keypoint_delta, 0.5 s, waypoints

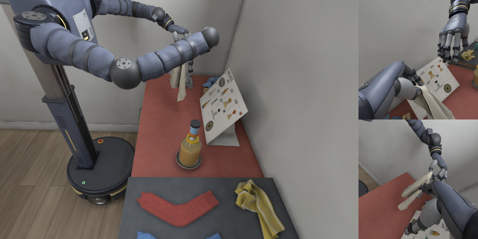R 66 404 787, -6 98 17, -30 -18 94, 96, tips 15 -12 123, 21 106 124, 4 107 125, -12 106 122, -28 105 102. L 58 403 967, 30 87 -38, -88 41 25, 0, tips 18 -35 126, 20 -47 120, 5 -35 93, -12 -81 122, -27 -83 109. Base. Camera 1572, 6 69 72, 100 -8 0

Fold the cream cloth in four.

R500501500t500499500i500500500m500500500r500500500l500500500 L500501500t499495499i500503498m501501498r500500500l500500500 B500500500
